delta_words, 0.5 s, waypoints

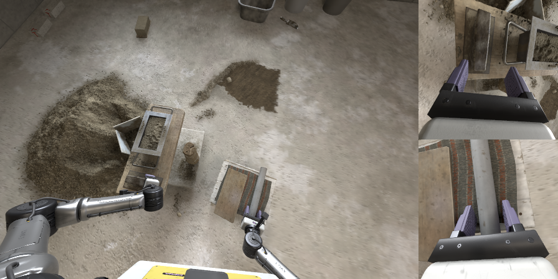R 222 897 -49, 26 69 67, 94 0 -35, 52. L -295 787 75, -48 80 36, 26 -26 93, 73. Base. Head 5 69. Camera 1144, 0 93 36, 100 0 0

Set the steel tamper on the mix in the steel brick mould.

R left 3 up 23 near 9 tipaway 0 open 3 L left 24 up 3 away 14 tipnear 3 ccw 4 tipleft 5 open 3 B500500500
